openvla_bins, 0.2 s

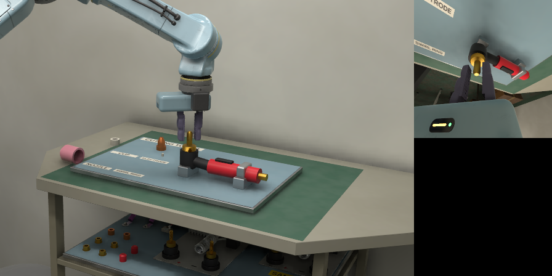R -26 -8 1253, -3 96 28, 96 -4 27, 22. Camera 443, 4 -96 -28

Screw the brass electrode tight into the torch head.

126 127 131 132 42 103 80
